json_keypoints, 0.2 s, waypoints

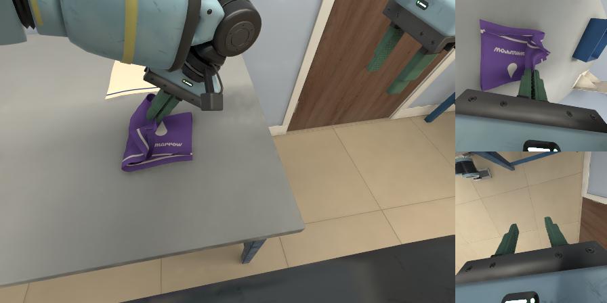R 483 -330 142, 1 0 -100, 100 0 1, 51. L 527 73 75, -1 67 -74, 1 74 67, 3. Base. Head -10 56. Camera 229 -12 364, 55 -10 -83, -17 -98 0
{"right": {"points": [482.7, -330.5, 262.0, 447.9, -329.9, 141.9, 518.9, -330.1, 142.2]}, "left": {"points": [528.2, -7.0, 164.3, 527.1, 81.9, 82.9, 526.9, 64.8, 67.5]}, "base": [0.0, 0.0, 0.000], "head": [-0.175, 0.979]}

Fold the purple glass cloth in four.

{"right": {"points": [483.1, -330.9, 262.0, 447.9, -330.1, 141.9, 518.9, -330.0, 142.1]}, "left": {"points": [527.9, -32.2, 141.7, 526.7, 56.3, 60.0, 526.6, 40.2, 45.4]}, "base": [0.0, -0.1, 0.000]}
